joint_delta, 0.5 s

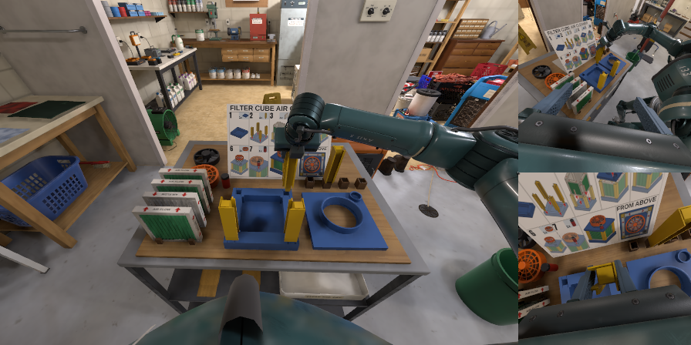R joints 86 34 -83 101 -123 85 72, 565 -133 220, 52 -6 -85, -10 -99 1, 36. L joints -6 76 59 112 -42 96 -26, 298 340 464, 33 -79 -52, -92 -40 2, 110. Torso joints 413. Base. Head -4 41. Camera 114 -5 549, 75 -5 -66, -7 -100 0

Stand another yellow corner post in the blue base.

R493496496496492493503494 B500500500
